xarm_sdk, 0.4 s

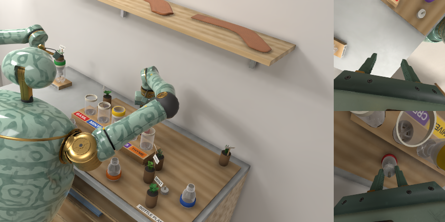R 581 -241 103, 0 -1 -100, -47 88 -1, 30. L 461 249 182, 0 0 -100, -100 -9 0, 68. Base. Camera -591 -710 929, 81 26 -52, 38 -91 15
right.set_servo_cartesian([581.0, -240.9, 103.1, -179.6, 0.0, -152.2])
right.set_gripper_position(233)
left.set_servo_cartesian([461.2, 249.2, 182.2, -179.8, -0.1, -84.7])
left.set_gripper_position(525)
base.move(0.0, 0.0, 0.0)

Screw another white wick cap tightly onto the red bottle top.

right.set_servo_cartesian([581.1, -240.8, 136.4, -179.8, 0.1, -146.8])
right.set_gripper_position(190)
left.set_servo_cartesian([457.8, 218.0, 199.2, -181.2, -11.7, -84.6])
base.move(-0.1, 0.0, 0.0)
